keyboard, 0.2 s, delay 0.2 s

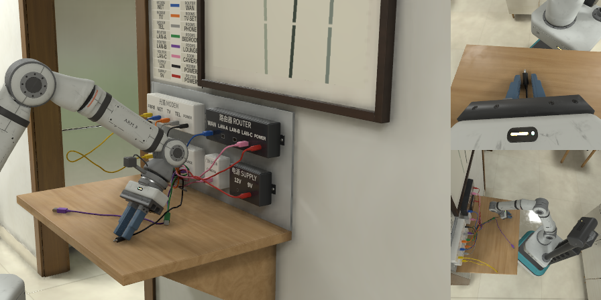R -239 545 1459, -47 75 -47, -71 0 71, 23. Base. Camera 564, 0 23 97, 100 0 0

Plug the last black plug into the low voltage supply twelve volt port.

> x23
